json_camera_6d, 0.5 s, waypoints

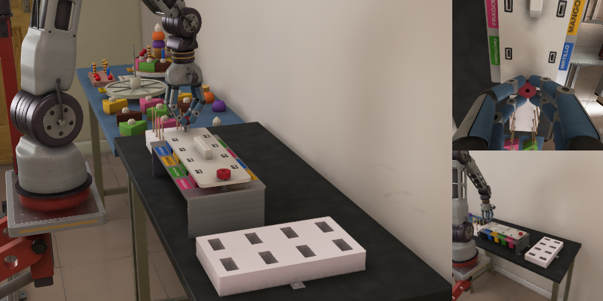R -107 -88 1787, 2 94 35, -91 16 -37, 4, tips 19 -10 146, 18 10 147, -18 10 147, -18 -10 147. Camera 698, -1 -94 -35
{"arm": {"position": [-0.107, -0.088, 1.787], "rotation": [0.403, 0.315, -0.859, -0.915, 0.156, -0.372], "gripper": 0.004, "thumb": [0.019, -0.010, 0.146], "index": [0.018, 0.010, 0.147], "middle": [-0.018, 0.010, 0.147], "ring": [-0.018, -0.010, 0.147]}}

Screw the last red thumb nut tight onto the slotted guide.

{"arm": {"position": [-0.107, -0.084, 1.787], "rotation": [0.435, 0.309, -0.845, -0.900, 0.167, -0.402], "gripper": 0.003, "thumb": [0.018, -0.009, 0.146], "index": [0.018, 0.010, 0.146], "middle": [-0.018, 0.010, 0.147], "ring": [-0.018, -0.010, 0.145]}}
